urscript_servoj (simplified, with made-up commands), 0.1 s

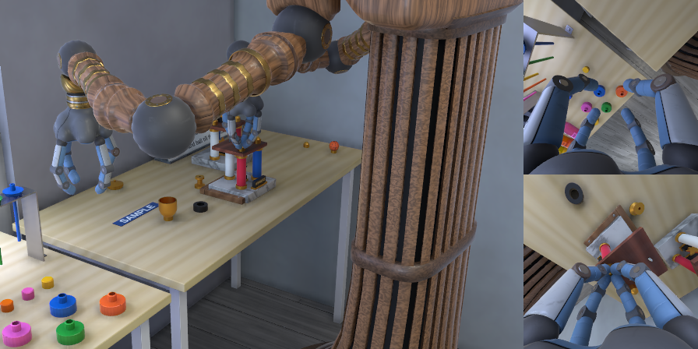R joints 36 63 -95 123 58 -108 164, 523 -73 184, 10 -13 -99, 17 -98 14, 7, tips 0 -14 180, 14 -2 180, 1 13 179, -13 0 179. L joints 100 78 -91 123 79 -96 112, 445 560 268, 0 0 -100, 0 -100 0, 69, tips 0 45 179, 44 0 179, 0 -44 179, -44 0 179. Torso joints 384. Base. Camera -778 1442 874, 58 -72 -37, -77 -63 2
right: servoj([0.6349, 1.0944, -1.6547, 2.1504, 1.0098, -1.8801, 2.8623])
right: rq_move(246)
right: set_thumb([0.000, -0.014, 0.180])
right: set_index([0.014, -0.002, 0.180])
right: set_middle([0.001, 0.013, 0.179])
right: set_ring([-0.013, 0.000, 0.179])
left: servoj([1.7409, 1.3537, -1.5797, 2.1456, 1.3780, -1.6801, 1.9617])
left: rq_move(165)
left: set_thumb([0.000, 0.045, 0.179])
left: set_index([0.044, 0.000, 0.179])
left: set_middle([0.000, -0.044, 0.179])
left: set_ring([-0.044, 0.000, 0.179])
set_torso([0.384])
set_base([0.000, 0.000, 0.0000])

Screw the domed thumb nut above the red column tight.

right: servoj([0.6348, 1.0916, -1.6573, 2.1487, 1.0063, -1.8772, 2.8649])
right: rq_move(248)
right: set_thumb([0.000, -0.013, 0.179])
right: set_index([0.010, -0.001, 0.178])
right: set_middle([-0.002, 0.010, 0.178])
right: set_ring([-0.011, -0.003, 0.179])
left: rq_move(164)
left: set_index([0.045, 0.000, 0.179])
left: set_middle([0.000, -0.045, 0.179])
set_base([0.000, 0.000, -0.0003])
